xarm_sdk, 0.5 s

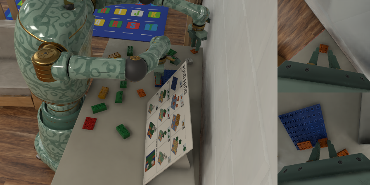R 493 61 777, 0 -1 -100, 10 -99 1, 25. L 667 358 775, 1 0 -100, 61 -80 1, 30. Base. Camera 566 -1023 1790, -11 69 -71, 99 15 0
right.set_servo_cartesian([493.1, 61.1, 777.1, 179.6, 0.1, 5.7])
right.set_gripper_position(191)
left.set_servo_cartesian([667.4, 357.9, 775.0, 179.5, -0.4, 37.3])
left.set_gripper_position(229)
base.move(0.0, 0.0, 0.0)

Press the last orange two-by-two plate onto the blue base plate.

right.set_servo_cartesian([494.6, 58.9, 768.5, 179.6, 0.2, 6.3])
right.set_gripper_position(1)
left.set_servo_cartesian([666.3, 358.1, 758.4, 179.6, -0.6, 37.4])
